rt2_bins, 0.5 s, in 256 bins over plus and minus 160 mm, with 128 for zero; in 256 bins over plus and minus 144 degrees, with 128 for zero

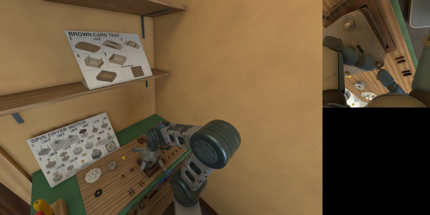R 448 34 101, 17 12 -98, -60 80 -1, 12, tips 0 -16 128, 123 0 139, 0 16 128, -123 0 139. Base. Camera 24 128 728, 80 -33 -50, -38 -93 0

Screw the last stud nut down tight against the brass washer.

0 129 130 128 134 121 127 236 128 128 128 128 128 128 128 128 128 128 128 128 128 128 128
